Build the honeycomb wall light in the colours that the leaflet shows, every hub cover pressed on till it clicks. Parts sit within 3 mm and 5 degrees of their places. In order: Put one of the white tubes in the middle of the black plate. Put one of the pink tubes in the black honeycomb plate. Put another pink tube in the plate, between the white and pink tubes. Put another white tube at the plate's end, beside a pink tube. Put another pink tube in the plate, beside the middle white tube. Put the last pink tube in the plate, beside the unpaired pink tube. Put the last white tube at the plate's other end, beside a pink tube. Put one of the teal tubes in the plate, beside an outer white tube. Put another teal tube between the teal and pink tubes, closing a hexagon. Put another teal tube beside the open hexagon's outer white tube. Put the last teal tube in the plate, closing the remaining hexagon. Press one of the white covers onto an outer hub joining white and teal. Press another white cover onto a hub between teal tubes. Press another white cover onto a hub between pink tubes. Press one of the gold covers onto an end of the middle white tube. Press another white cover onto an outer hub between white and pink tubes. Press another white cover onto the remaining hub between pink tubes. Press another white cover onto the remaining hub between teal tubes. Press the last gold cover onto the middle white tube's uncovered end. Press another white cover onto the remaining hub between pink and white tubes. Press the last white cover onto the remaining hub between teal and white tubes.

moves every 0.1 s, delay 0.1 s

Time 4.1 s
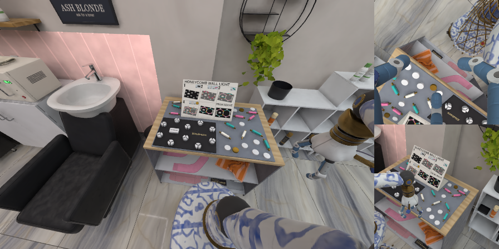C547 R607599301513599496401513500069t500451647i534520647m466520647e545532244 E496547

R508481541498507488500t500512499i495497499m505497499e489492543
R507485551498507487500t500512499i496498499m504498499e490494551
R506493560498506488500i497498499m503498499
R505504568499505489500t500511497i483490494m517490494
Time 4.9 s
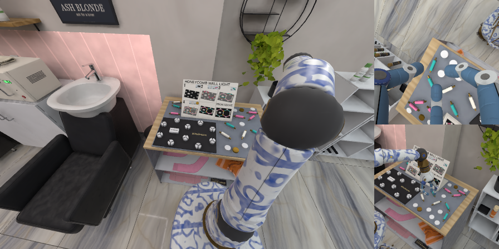C547 R612602353539591486410541516038t500470646i522513646m478513646e546537296 E496547

R496565564506506506500e531534551
R494568554507507509500e533536541
R493568546508508511500e535538534
R492564539508509512500e534538526
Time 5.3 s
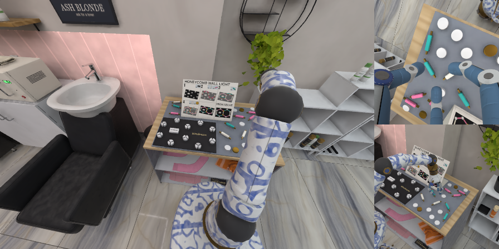C547 R610627377530595489409532526040t500471647i524514646m476514646e557549312 E496547

R492556531508510513500e531535519
R494546524507510512500e528531513
R495538518506509511500e524528508
R496528513505508509500e518521504
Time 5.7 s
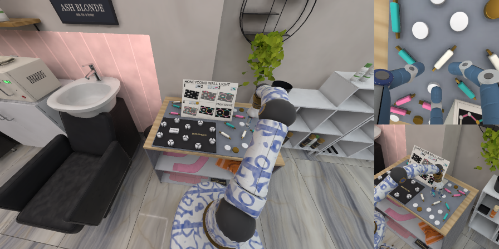C547 R606653392510599495410511543040t500471647i524514646m476514646e571566322 E496547

R497519509504506506500e513514501
R499509504503503503500
R500503501
hold
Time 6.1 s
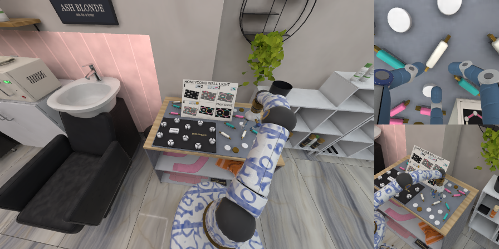C547 R604662396500600500414500551040t500471647i524514646m476514646e577573324 E496547

hold
hold
hold
R499501499
R498507498
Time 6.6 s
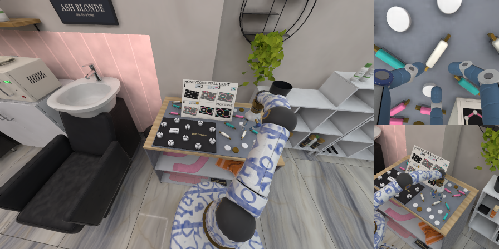C547 R604662396500600500414500551040t500471647i524514646m476514646e577573323 E496547

R498514497500501500500
R498518497500502500500
R498520497500502500500
R499520498500502500500
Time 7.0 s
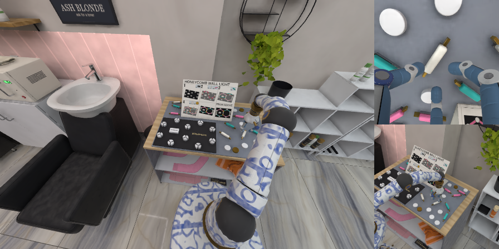C547 R603669395500600500415500552040t500471647i524514646m476514646e578575324 E496547

R499520499
R499518500500501500500
R500514500500501500500
R500508500500501500500
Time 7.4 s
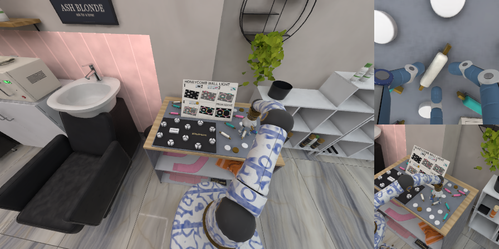C547 R603677394500600500416500554040t500471647i524514646m476514646e578578326 E496547

hold
R500500500
hold
Rt500503500i498499500m502499500
Rt500508500i493497500m507496500
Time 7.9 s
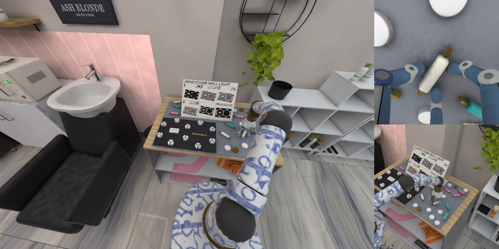C547 R603679395500600500416500555040t500472647i524514646m476514646e578579326 E496547

Rt500507500i495497500m505497500
Rt500504499i495497499m505497499
Rt500502500i499499500m501500500
Rt500505500i497498500m504498500
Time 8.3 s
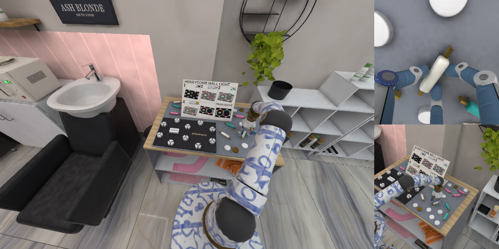C547 R603679395500600500416500555028t500478646i519511646m481511646e578579326 E496547

hold
Rt500499500i499499500
Rt500503499i498498499m502498499
Rt500507497i494496497m505496497
Rt500509496i492495496m506495496
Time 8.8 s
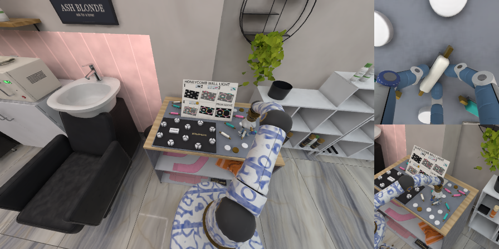C547 R603679395500600500416500555025t500479647i518511647m483510647e578579326 E496547

Rt500508497m507495497
Rm506495497
Ri496495498
hold
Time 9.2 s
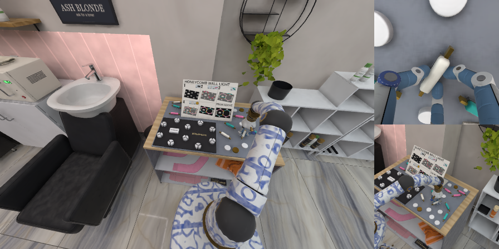C547 R603679395500600500416500555020t500481647i514510645m486510645e578579326 E496547

R500498500
R500489500i495496498
R497480500
R486473500500498500500
